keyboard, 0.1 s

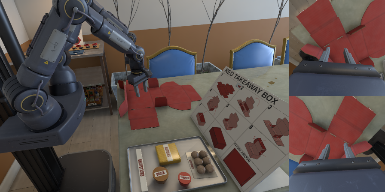R -37 454 778, 8 99 9, -73 12 -67, 45. L -71 453 1013, 10 99 -7, 89 -12 -44, 45. Base. Camera 571, -3 52 85, 100 5 0

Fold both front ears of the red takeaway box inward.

R> a13 f1 s6 e8 L> a14 w2 q7
